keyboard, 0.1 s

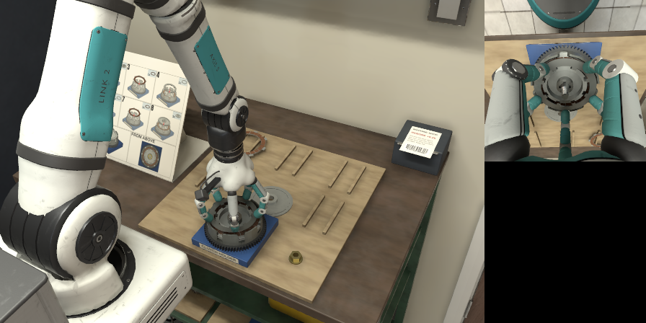R -60 750 772, 0 100 0, -6 0 100, 88, tips 0 -52 146, 53 -17 146, 32 42 147, -30 41 146, -49 -17 146. Base. Camera 845, -3 63 78, 100 5 0

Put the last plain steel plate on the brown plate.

> d1 f2 w1 x15
